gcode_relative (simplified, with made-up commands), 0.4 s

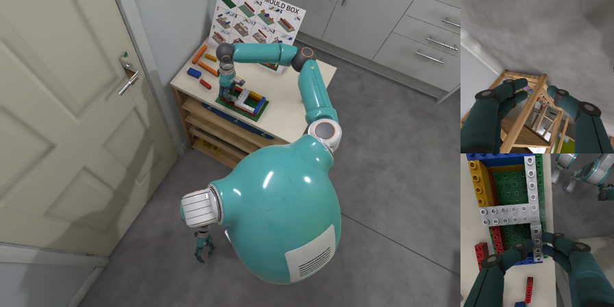R 523 -101 826, -12 -2 -99, -49 87 4, 9, tips 0 -13 144, 12 13 146, -12 13 146. L 7 320 234, -68 31 -66, 1 -90 -43, 30, tips 0 24 146, 12 -23 147, -12 -23 147. Base. Camera -109 263 1828, 35 -21 -91, -48 -88 2

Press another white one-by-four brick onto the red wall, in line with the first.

T1 G91 G1 X-0.5 Y-0.4 Z-8.7 A2.7 B-4.1 C-0.1 S0.0
T2 G91 G1 X0.0 Y0.0 Z0.0 A0.0 B0.0 C0.0 S30.0
